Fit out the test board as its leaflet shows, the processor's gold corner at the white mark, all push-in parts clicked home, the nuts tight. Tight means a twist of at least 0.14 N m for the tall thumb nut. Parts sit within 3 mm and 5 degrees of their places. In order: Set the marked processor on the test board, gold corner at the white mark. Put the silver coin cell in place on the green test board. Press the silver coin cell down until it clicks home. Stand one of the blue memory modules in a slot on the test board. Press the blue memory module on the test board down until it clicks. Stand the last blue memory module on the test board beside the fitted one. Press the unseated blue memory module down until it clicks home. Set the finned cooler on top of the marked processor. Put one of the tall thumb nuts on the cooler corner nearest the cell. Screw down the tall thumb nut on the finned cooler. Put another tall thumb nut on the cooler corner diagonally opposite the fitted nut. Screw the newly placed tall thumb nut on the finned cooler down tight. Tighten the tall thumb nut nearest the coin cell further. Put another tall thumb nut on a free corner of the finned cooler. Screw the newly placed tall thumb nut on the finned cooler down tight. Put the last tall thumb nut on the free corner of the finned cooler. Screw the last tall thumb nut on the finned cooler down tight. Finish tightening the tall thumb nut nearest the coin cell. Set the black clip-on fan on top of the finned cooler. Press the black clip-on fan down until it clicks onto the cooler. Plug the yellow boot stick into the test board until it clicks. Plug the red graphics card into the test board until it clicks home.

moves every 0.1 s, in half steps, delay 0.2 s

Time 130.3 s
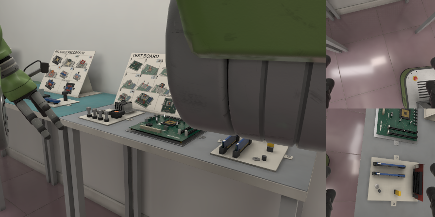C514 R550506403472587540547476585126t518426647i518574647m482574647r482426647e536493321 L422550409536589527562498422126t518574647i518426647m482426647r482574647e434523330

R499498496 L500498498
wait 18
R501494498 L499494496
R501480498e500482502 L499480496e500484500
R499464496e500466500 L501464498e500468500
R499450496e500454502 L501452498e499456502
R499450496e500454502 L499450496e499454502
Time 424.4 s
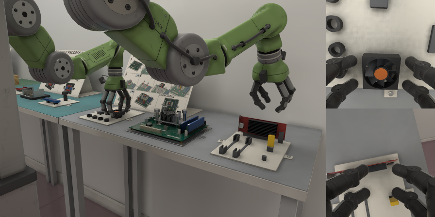C514 R584541437530590530571500429030t518477647i518523647m482523647r482477647e505505373 L451567507500600500557500582062t519539646i518461646m482461647r482539647e416516439

Lt500495500i500505500m500505500r500495500
Lt500495500i500504500m500505500r500495500
Lt500495500i500504500m500505500r500495500
Lt500495500i500504500m500505500r500495500
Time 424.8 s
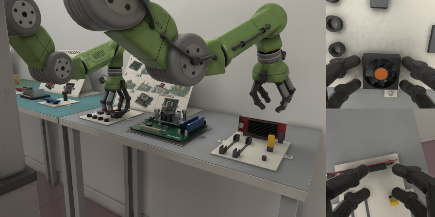C514 R584541437530590530571500429030t518477647i518523647m482523647r482477647e505505373 L451567507500600500557500582052t519534646i518466646m482465647r482535647e416516439

Lt500499500i500501500m500501500r500499500
Lt500489497i500516496m500517496r500484496
Lt500478493i500531490m500532489r500469489
Lt500471489i500541483m500541482r500459482
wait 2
Lr500461483
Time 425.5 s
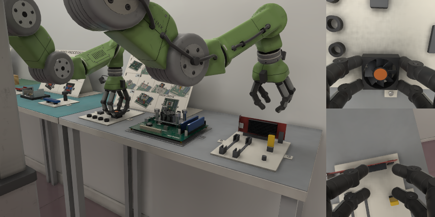C514 R584541437530590530571500429030t518477647i518523647m482523647r482477647e505505373 L451567507500600500557500582043t519529646i518470646m482470646r482530646e416516439

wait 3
L499482498
L500462497
L502438496
L511424492
L544436479
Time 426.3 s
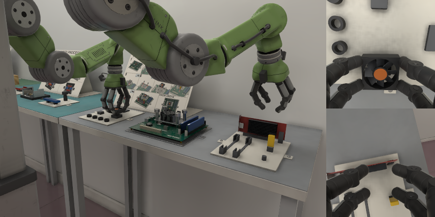C514 R584541437530590530571500429030t518477647i518523647m482523647r482477647e505505373 L451562507500600501557500582043t519529646i518470646m482470646r482530646e417514439

L579460463
L598482452
L605492450
L606498449
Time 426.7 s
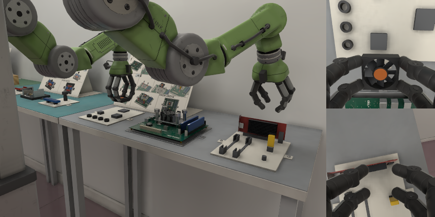C514 R583541437530590530571500429030t518477647i518523647m482523647r482477647e505505373 L460551503500600501557499582043t519529646i518470646m482470646r482530646e421511440

L605498450
L605498450
L600498451499502498500
L594498456
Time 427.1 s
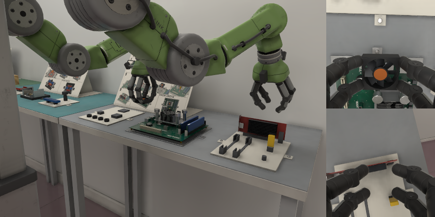C514 R584541437530591530571500429030t518477647i518523647m482523647r482477647e505505373 L486550491499600501557500582043t519529646i518470646m482470646r482530646e433509440

L581500462
L555510473
L528518485
L508512494
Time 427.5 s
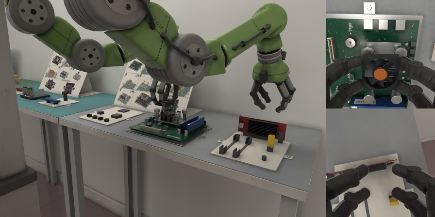C514 R584541437530590530571500429030t518477647i518523647m482523647r482477647e505505373 L505551482499600500558501582043t519529646i518470646m482470646r482530646e444506440

L499502498
hold
hold
hold
